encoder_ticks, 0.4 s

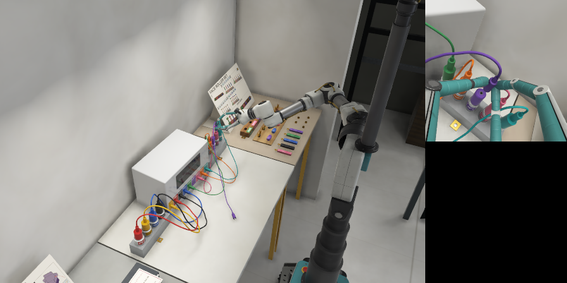R joints 74 63 -94 112 17 -39 163, 737 -244 1066, 84 19 -51, 23 -97 1, 6, tips 0 -20 198, 3 2 199, -4 1 199. Torso joints 430. Base. Camera -20 1346 2341, 35 -71 -62, -90 -44 0
2886,2765,983,3324,2246,1606,3898,6,0,-20,198,3,2,199,-4,1,199,430,0,0,2048

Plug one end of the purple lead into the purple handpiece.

2862,2761,1006,3316,2231,1608,3903,27,0,0,192,-26,-15,183,25,-15,183,431,0,0,2048
